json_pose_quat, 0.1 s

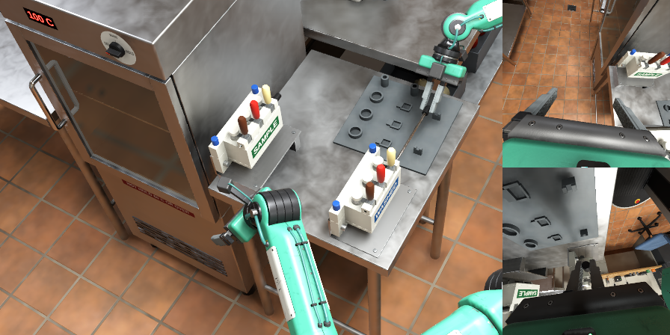R 527 -170 980, -10 69 -72, -99 -14 0, 14. L 611 442 1167, 64 0 -77, 0 -100 0, 110. Camera -56 895 2398, 47 -37 -80, -75 -64 -15
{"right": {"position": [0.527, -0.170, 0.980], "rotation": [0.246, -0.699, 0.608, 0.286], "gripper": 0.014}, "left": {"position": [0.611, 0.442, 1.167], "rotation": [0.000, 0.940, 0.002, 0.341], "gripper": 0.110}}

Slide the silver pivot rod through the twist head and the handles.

{"right": {"position": [0.525, -0.162, 0.981], "rotation": [0.247, -0.698, 0.608, 0.286], "gripper": 0.000}, "left": {"position": [0.611, 0.442, 1.166]}}
